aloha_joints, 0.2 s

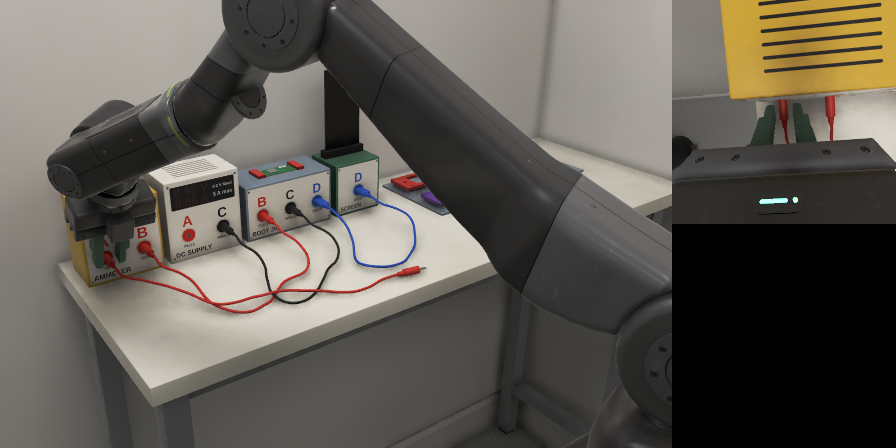R joints -27 65 50 -15 43 36, 791 252 53, 42 1 -91, 1 -100 -1, 22. Torso joints 456. Camera -175 514 535, 75 -51 -42, -57 -82 0
[-0.465, 1.137, 0.880, -0.271, 0.745, 0.624, 0.20, 0.456]

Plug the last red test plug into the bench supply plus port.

[-0.468, 1.132, 0.887, -0.273, 0.744, 0.628, 0.20, 0.456]
